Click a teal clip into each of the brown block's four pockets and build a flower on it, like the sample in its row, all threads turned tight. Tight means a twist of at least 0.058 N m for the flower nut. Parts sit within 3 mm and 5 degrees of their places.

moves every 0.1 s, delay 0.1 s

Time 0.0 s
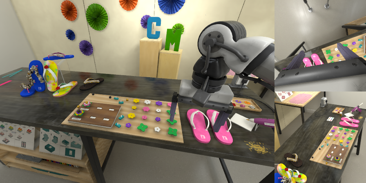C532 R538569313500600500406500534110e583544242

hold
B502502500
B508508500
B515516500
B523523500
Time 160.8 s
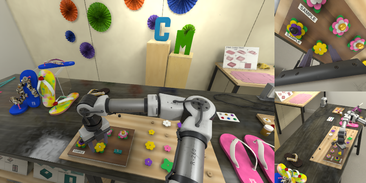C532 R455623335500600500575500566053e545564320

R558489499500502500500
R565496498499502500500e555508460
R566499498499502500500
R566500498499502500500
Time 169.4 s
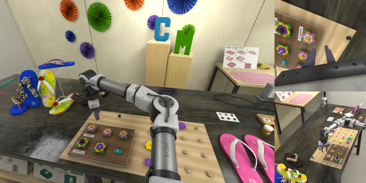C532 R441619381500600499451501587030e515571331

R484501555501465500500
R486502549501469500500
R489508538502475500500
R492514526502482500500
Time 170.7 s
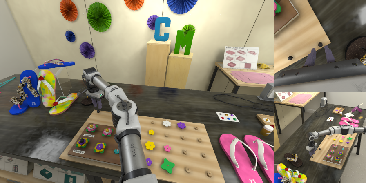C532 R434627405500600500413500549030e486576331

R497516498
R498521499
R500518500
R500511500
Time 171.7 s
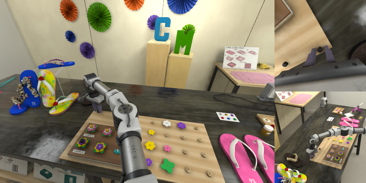C532 R433635404500600500413500550029e487580332

hold
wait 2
R501500500500500500494
hold
R500500500
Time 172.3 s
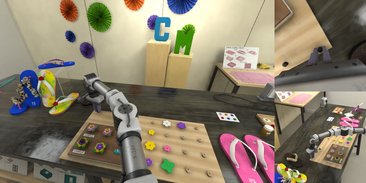C532 R433635404500600500413500550017e487580332

hold
R500498500
R500486499
R501472497500497500500
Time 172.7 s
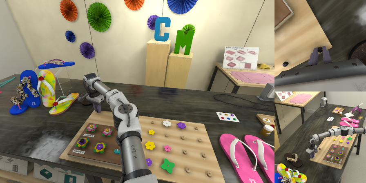C532 R433633404500600500413500550017e487579332

R505463484500488500500
R510463468499478500500
R515475454499468500500
R517490446499462500500
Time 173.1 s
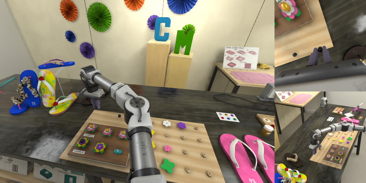C532 R437619393500600501403500523017e503572332

R518500440498458500500
R519501437498456500500
R520501435498455500500e547507491
R520500435498455499500e541508490
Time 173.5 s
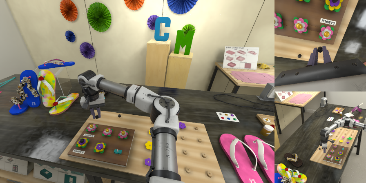C532 R444619367499600501408500462017e526573329

R519500436499455499500
R519500436499455500500
R516502445498462500500
R513503458498470500500
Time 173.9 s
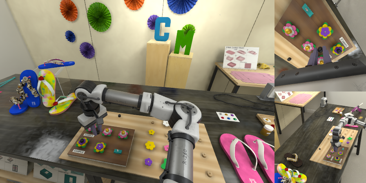C532 R452619342500600501446501416017e539575325

R508506473499481500500
R504509485499490500500
R501509494499496500500
R500507498
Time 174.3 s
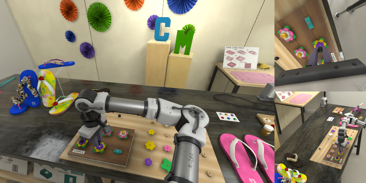C532 R454622335500600500463500407017e543577324

R500504500
R500502500
hold
hold
R501502501
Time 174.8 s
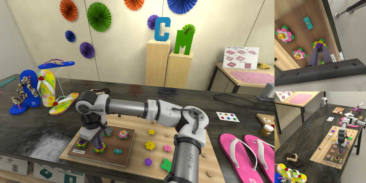C532 R454623335500600500463500407017e543578323

R502504501
R502505501
R501504500500504500500
R500502500500524499500
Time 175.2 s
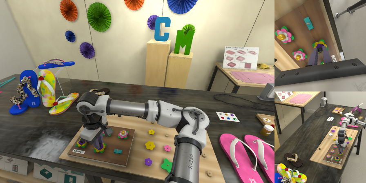C532 R455624335500600500462500407017e543579323

R500500500500546499500
R500500500500557500500
R500500500501559500500e502495499
R500500500501560500500
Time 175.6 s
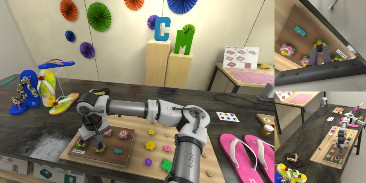C532 R455625335500600500414500449017e543576323

R500500500500561500500
R500500500500561500500
R500500500500560500500
R501500500500560500500
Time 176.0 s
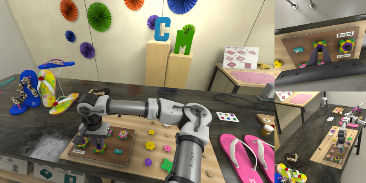C532 R454625335500600500406500533017e544572322

R501500500500560500500
R501500500500560499500
R501500500500560499500
R501500500500560499500
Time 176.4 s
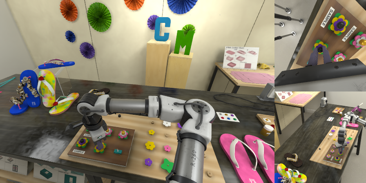C532 R454625335499600500464500593017e544567321

R501501500500560499500
R501501500500561499500e499489498
R501501500500561500500
R501501500500560500500
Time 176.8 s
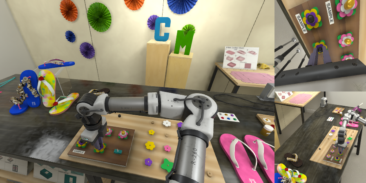C532 R454625335500600500548500588017e544562320

R501501500500560500500
R501501500500560499500
R501501500500560499500
R501501500500560500500e499500500
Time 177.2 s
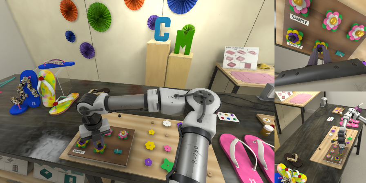C532 R454625335500600500598500520017e542555319

R501501500500561500500
R501501500500561500500e500497499
R501501500500560500500e500503501
R501501500500560500500e500501500
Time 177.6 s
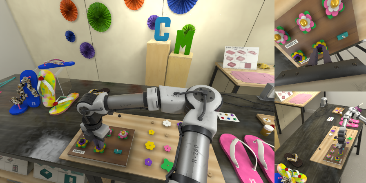C532 R455625335500600500578500438017e543555319

R501501500500556500500
R500501500500536499500
R500501500500514499500
hold
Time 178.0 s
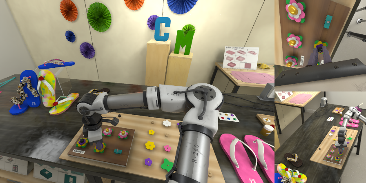C532 R455625335500600500526500403017e542552318

hold
R501501500500500500510
R501501500500500500507
hold
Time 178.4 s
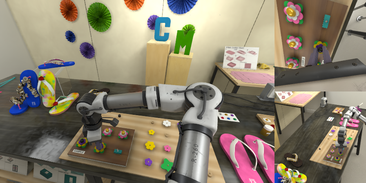C532 R455625335500600500524500403017e542552318

hold
hold
hold
R499499500500495500500
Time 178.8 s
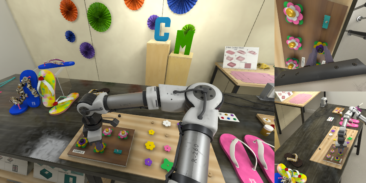C532 R455625335500600500525500403024e542552318

R499499500500475500500e502510503
R500500500500453500500
R500501500500442500500
R500500500500440500500
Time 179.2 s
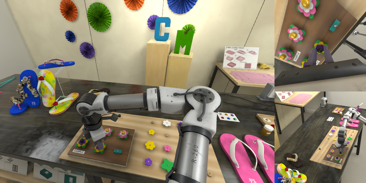C532 R455625335500600500572500431024e543557319

R500500500500439500500
R500500500499439500500
R500500500499439500500e502518504
R499500500500439500500
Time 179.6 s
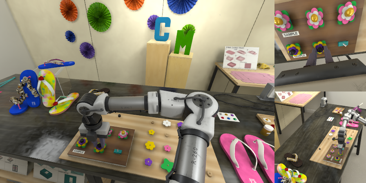C532 R455625335500600500599500511024e544564321

R499501500500439501500
R500500500500439500500
R500500500500439500500
R500500500500439500500
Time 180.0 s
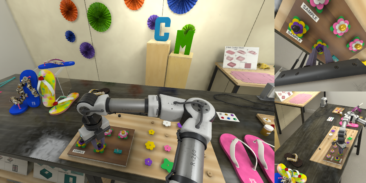C532 R455625335500600500555500584024e544569322

R500500500499439500500
R500500500500439500500e498515503
R500500500500439500500
R500501500500439500500
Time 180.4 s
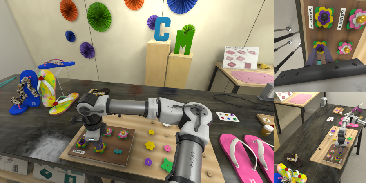C532 R455625335500600500470500595024e544575323

R500500500500439500500
R499500500499439500500
R500500500499439500500
R500500500500439500500
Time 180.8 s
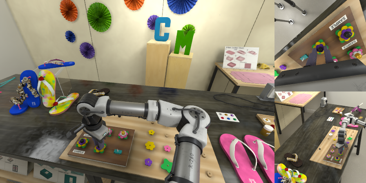C532 R455625335500600500407500538024e543578323

R500500500500439500500e500510501
R500500500500439500500
R500500500500439500500e499497500
R500500500500439500500e500489499
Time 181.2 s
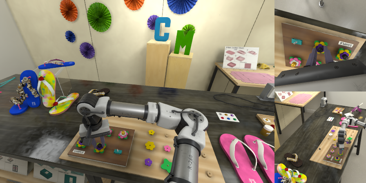C532 R455626335500600500412500452024e543580323

R500500500500439500500
R500501500500443500489
R500500500500463500500
hold
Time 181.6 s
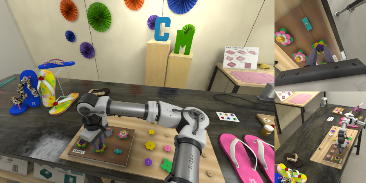C532 R455625335500600500468500405018e543579323

hold
hold
R500500500500500500494
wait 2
R500500500500525500500
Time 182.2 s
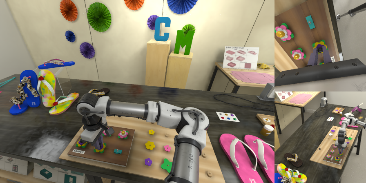C532 R455625335500600500470500405017e543579323

R500500500500550500500
R500500500500561500500
R500500500500562500500
R500500500500562500500
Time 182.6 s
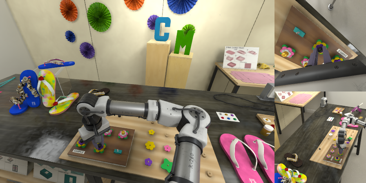C532 R455625335500600500411500454017e543576323

R500500500500562500500
R500500500500562500500
R500500500500562500500
R501500500500562500500e501491498
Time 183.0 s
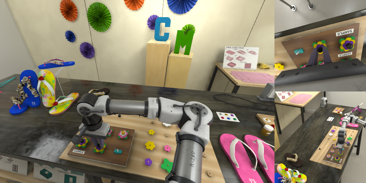C532 R454625335500600500409500541017e544571322

R501500500500562500500
R500500500500563500500
R500500500500563499500
R501500500500562499500
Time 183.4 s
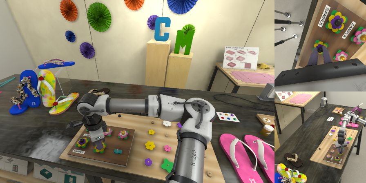C532 R454625335500600500475500597017e544567321

R501500500501562499500
R501500500501562500500
R501500500500562500500e499488497
R501500500500562500500
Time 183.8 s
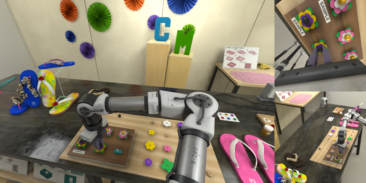C532 R454625335499600500560500580017e544561320

R501500500500562499500
R501500500500562499500
R501500500500562499500e498492498
R501500500500563499500e500500500
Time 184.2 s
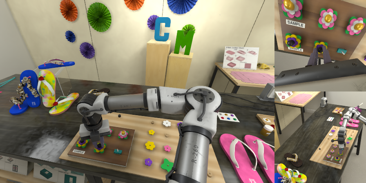C532 R454625335500600500600500503017e543555319

R501500500500563500500e499498499
R501500500500562500500e501504501
R501500500500562499500e500501501
R501500500500562499500
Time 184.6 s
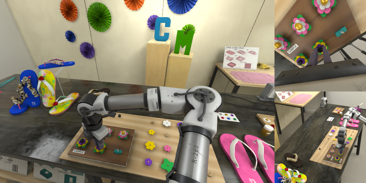C532 R454626335500600500565500424017e543556319

R501500500500558499510
R501500500500537500506
R501500500500515500500
hold
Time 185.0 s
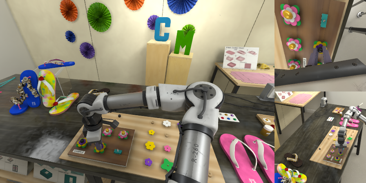C532 R455626335499600500514500401022e542551317

hold
hold
hold
hold
R500500500500475500500
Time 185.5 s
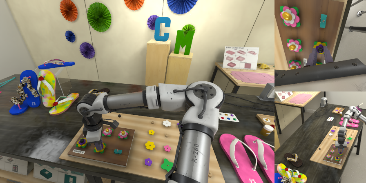C532 R455626335500600500514500401023e542551317

R500500500500450500500e503517505
R500500500500438500500
R500500501500438500500
R500500500500438500500
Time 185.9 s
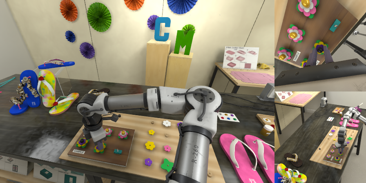C532 R455626335500600500573500432023e543558319

R499500500500438500500
R499500500500438500500e502517504
R500500500500438500500
R500500500500438500500
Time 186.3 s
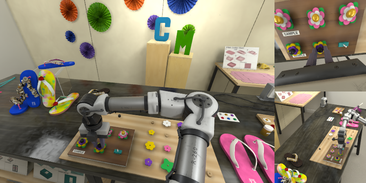C532 R455625335500600500599500514023e544564321

R500500500500438500500
R500500500500438500500
R500500500500438500500e500516503
R500500500500437500500
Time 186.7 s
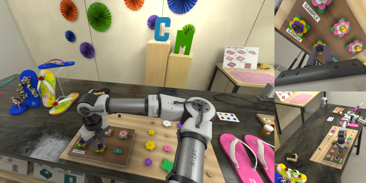C532 R455625335500600500551500586023e544570322

R499500500499437500500
R500500499499438500500
R500500499500438500500
R500500500500438500500
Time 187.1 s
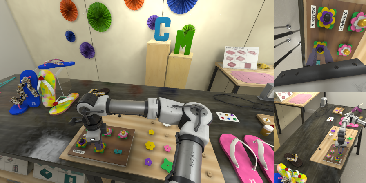C532 R455625335500600500464500593023e544574323

R499500500500438500500
R500500500500438500500e500511501
R500500500500438500500
R500500500499438500500
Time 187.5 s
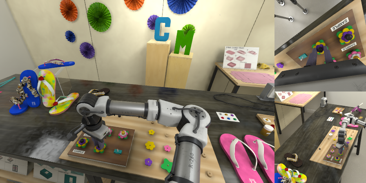C532 R455625335500600500405500530023e543578323

R500499500499438500500
R500500500500438500500
R500500500500438500500e500497500
R500500500500438500500e501490499
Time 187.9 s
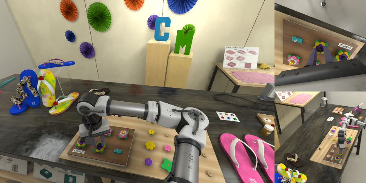C532 R455625335500600500417500444023e543579323

R500500500500442500490
R500501500500463500500
R500500501500485500500
hold
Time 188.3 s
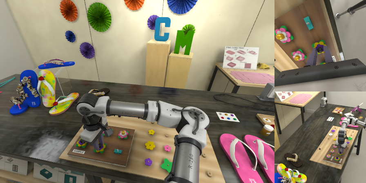C532 R455625335500600500469500405023e543579323

hold
hold
R500500500500501500495
hold
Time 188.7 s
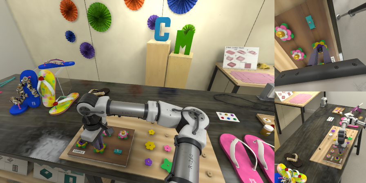C532 R455625335500600500469500405016e543579323

R500500500500500500500
hold
hold
R500500500500525500500
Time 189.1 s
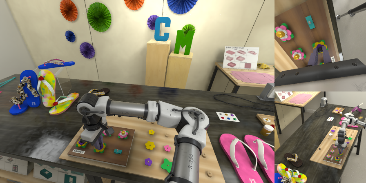C532 R455625335500600500469500405016e543579323

R500500500500550500500
R500500500500561500500
R500500500500562500500
R500500500501562500500
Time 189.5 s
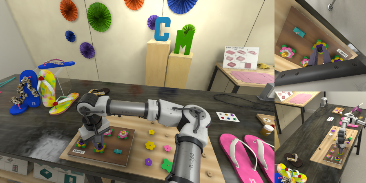C532 R455625335500600500411499455016e544575323

R501500500501562499500
R501500500500562500500
R500500500500562500500
R500500500500562500500
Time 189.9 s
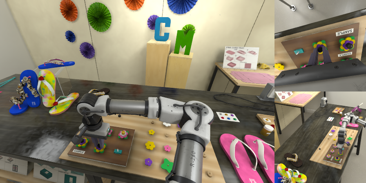C532 R455625335500600500409499541016e544570322

R500500500500562500500e498492499
R501500500500562500500
R501500500500562500500
R501500500500563500500
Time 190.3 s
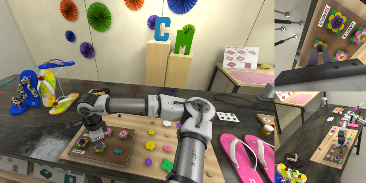C532 R455625335500600500475500597016e544566321

R500500500500563499500
R500500500500562499500
R501500500500562500500
R501500500501562500500
